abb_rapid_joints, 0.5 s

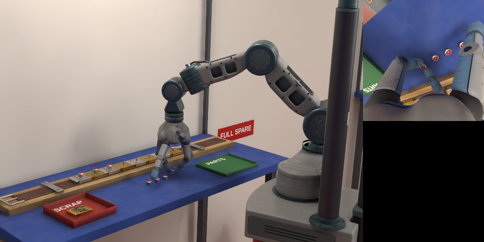R joints 91 -105 39 82 0 59 15, 499 -56 30, 0 0 -100, 100 -2 0, 11, tips 0 -15 157, 119 0 142, 0 15 157, -119 0 143. Torso joints 554. Base. Camera -378 1567 703, 45 -85 -27, -88 -47 2
MoveAbsJ [91.2,-105.3,38.7,82.2,0.2,59.1,15.1], vmax, fine, tool0;
g_MoveTo 10.9;
Set_thumb [0.0,-14.8,156.6];
Set_index [119.2,0.0,142.5];
Set_middle [0.0,15.1,156.5];
Set_ring [-119.0,0.0,142.7];
Set_torso [553.7];
Set_base [0.0,0.0,0.0];

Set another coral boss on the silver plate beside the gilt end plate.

MoveAbsJ [83.4,-89.0,42.3,67.4,0.0,70.4,1.0], vmax, fine, tool0;
g_MoveTo 0.0;
Set_thumb [0.0,-11.2,155.1];
Set_index [106.1,0.0,151.5];
Set_middle [0.0,9.5,153.9];
Set_ring [-110.6,0.0,149.0];
Set_torso [555.8];
